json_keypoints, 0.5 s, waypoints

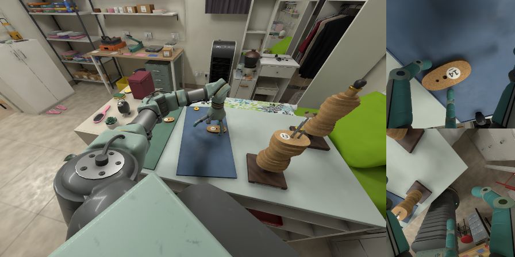R 572 -259 349, 0 0 -100, -70 -71 0, 131, tips 0 -112 126, 47 27 146, -47 27 146. L 545 321 26, 2 -1 -100, -64 77 -2, 124, tips 0 112 126, 43 -25 147, -42 -24 147. Base. Head 43 45. Camera 86 56 542, 51 48 -71, 68 -73 0
{"right": {"points": [572.4, -259.2, 468.8, 625.3, -205.5, 348.8, 519.2, -312.4, 348.7], "thumb": [0.0, -111.6, 126.1], "index": [46.9, 27.1, 146.4], "middle": [-46.9, 27.1, 146.5]}, "left": {"points": [543.1, 322.2, 146.0, 498.7, 376.2, 24.7, 591.4, 265.9, 27.4], "thumb": [0.0, 111.9, 126.1], "index": [42.8, -24.8, 146.5], "middle": [-42.2, -24.5, 146.6]}, "base": [0.0, 0.0, 0.000], "head": [0.751, 0.785]}

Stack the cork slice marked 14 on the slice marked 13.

{"right": {"points": [572.3, -259.4, 468.9, 625.2, -205.5, 349.0, 519.0, -312.5, 348.8], "thumb": [0.0, -111.1, 126.4], "index": [47.0, 27.2, 146.3], "middle": [-46.7, 26.9, 146.3]}, "left": {"points": [542.8, 322.8, 144.7, 507.6, 365.2, 23.7, 581.1, 277.7, 25.7], "thumb": [0.0, 111.8, 126.1], "index": [29.8, -16.8, 146.5], "middle": [-29.2, -16.5, 146.6]}}
